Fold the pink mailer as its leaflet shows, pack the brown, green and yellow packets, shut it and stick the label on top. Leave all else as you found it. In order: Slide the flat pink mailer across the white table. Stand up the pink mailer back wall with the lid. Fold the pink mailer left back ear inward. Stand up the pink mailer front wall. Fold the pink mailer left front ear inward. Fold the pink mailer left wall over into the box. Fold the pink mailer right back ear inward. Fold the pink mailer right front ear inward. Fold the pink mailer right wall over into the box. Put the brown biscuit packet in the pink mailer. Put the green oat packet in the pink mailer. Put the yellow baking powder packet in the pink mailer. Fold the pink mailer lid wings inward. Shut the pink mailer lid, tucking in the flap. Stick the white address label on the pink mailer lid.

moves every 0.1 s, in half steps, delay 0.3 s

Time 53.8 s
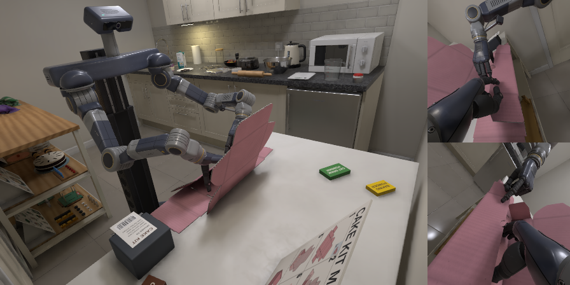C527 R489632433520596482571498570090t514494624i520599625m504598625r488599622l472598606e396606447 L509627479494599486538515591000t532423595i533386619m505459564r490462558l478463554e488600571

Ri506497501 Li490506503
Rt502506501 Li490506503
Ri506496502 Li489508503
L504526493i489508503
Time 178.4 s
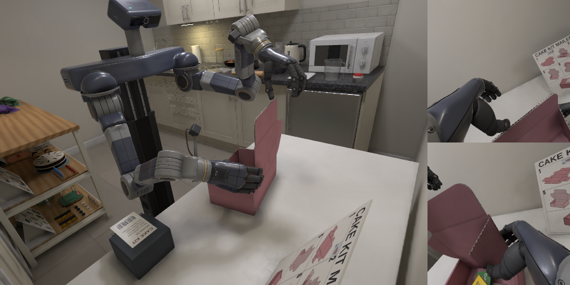C527 R513598397556547568578499437060t516504624i521580625m504580625r487580622l473581609e417619423 L547550421499594467424521562057t515489624i521417626m504417625r488417621l472416610e529567506

R445460450494500506500t500501500i500495500m500499500r500495500 L546524528485502519500
R448442458489500509500t500498500i500488500m500500501r500488500l500488500 L528534511488502519500
R466432472483502509500t500505500i500499500m500499500r500496500l500497500 L523536508489502520500
R490422490476502510500t501521498i500494499m500495499e509452450 L524536510489502520500
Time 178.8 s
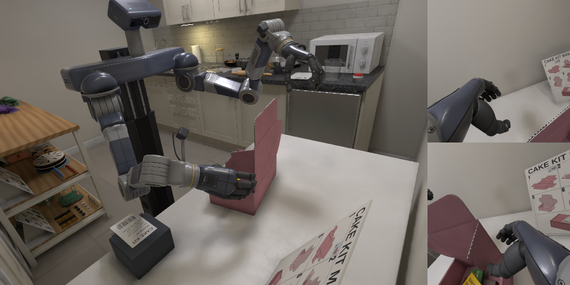C527 R506595388555548568578499437055t515511624i521579625m504581625r487580622l472580609e416618420 L561551431487588455424520561057t515489624i521417626m504417625r488417621l472414610e532573514

R510416504470502510500t500507500i500494500m500492500r500495500l500496500 L524538510488502519500
R520414514469502509500t500508500i500495500m500488500r500495500 L526538508488502519500
R524414518468502508500i500497500m500494500r500495500 L526538508488502519500
R527422521468502508500m500495500 L523536508488502519500
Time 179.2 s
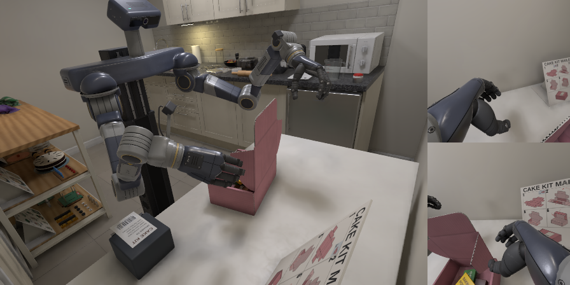C527 R500580382552562558577495436039t516521624i521572625m504578625r487574622l472575609e416609409 L566559432473581447422514561057t515489624i521417626m504417625r488417621l472414610e531581517

R530434529472502509500t500504500m500497500 L523536508489502520500
R537448542478502509500t501512498i500494499m500496499 L523536508488502519500
R543460550482504507500t500502500i501500500m500499500 L523538508488502519500
R548470557485504507500t500507498i500496499m500497499 L519538510489502517500
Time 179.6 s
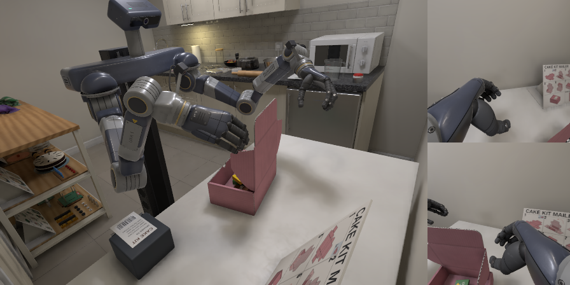C527 R506563386549578540577485438030t515524624i521568625m504569625r487568622l472570609e423596401 L571567433460570441422508562057t515489624i521417626m504417625r488417621l472414610e529587518

R552476561486504509500t499496501i500503501m500501501 L511540508490502516500
R552480564487504510500 L506540506490500513500
R551480563486502509500e544452515 L500540503493500510500
R551480563487502507500 L492540503494500506500
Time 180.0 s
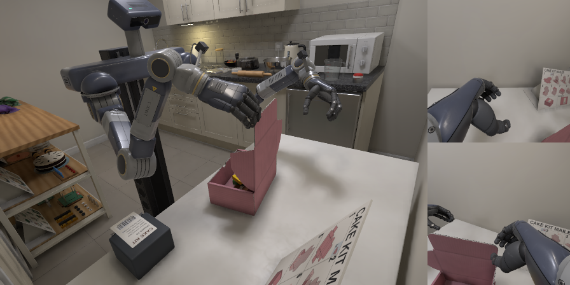C527 R516555397544585528576481438019t516531623i521564625m504566625r487568622l472570609e432585400 L576576435450558436422503563057t515489624i521417626m504417625r488417621l472414610e527591519

R551480563487504507500t500499500 L486540503494500503500
R551480563486504509500 L480540503494500503500
R552480564486502509500 L479542502e480530512
R542492554489502506500 L479542502497500503500
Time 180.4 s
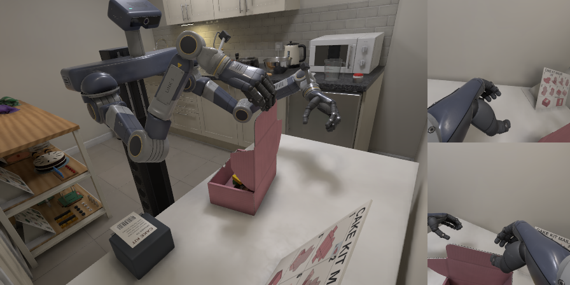C527 R528551410538591518576481438026t515527624i521567626m504568626r487568622l472570609e442575404 L576585435446551433422501563057t515489624i521417626m504417625r488417621l472414610e524597520

R529514536492502503500 L479542502496500501500
R514520517496502501500 L482532499496500501500
R503510506 L490514499
L494502500
